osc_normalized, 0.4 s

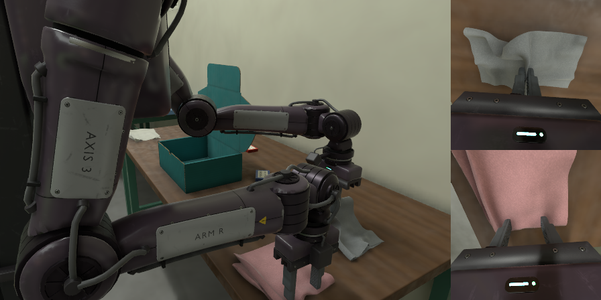R 342 -169 16, 1 0 -100, 99 15 1, 53. L 532 -2 61, 0 0 -100, -16 99 0, 4. Base. Camera 51 -548 446, 32 89 -33, 94 -34 0

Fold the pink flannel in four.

[0.002, 0.003, -0.004, 0.000, 0.000, 0.000, 0.10, 0.003, 0.001, 0.049, 0.000, 0.000, 0.000, 0.90, 0.000, 0.000, 0.000]
